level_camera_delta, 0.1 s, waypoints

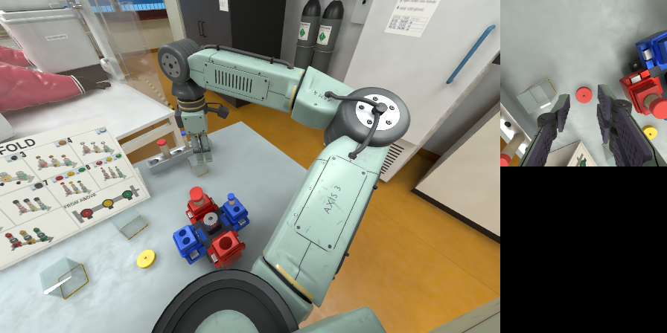R -139 356 406, 0 100 -1, 17 -1 -98, 34. Base. Head -17 46. Camera 549, 0 72 70, 100 0 0

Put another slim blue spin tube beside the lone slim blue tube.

R446508581501518500500 B500500500 E500500
